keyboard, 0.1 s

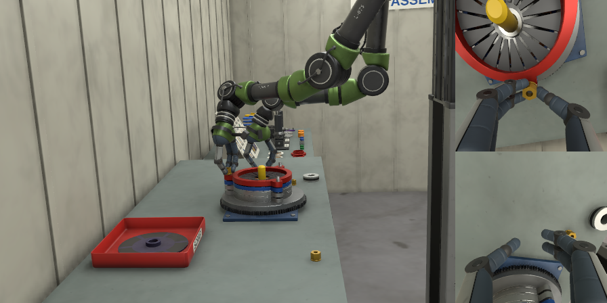R 98 439 1853, 8 100 2, 98 -8 16, 34, tips 0 -26 146, 12 25 146, -12 25 146. L -24 394 1624, 4 100 6, -53 7 -85, 10, tips 0 14 143, 12 -12 145, -12 -14 145. Base. Camera 519, -1 20 98, 100 6 0

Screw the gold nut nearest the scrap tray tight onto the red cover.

R> x1 L> x10 thumb 0 13 7 index 0 -10 5 middle 0 -10 5
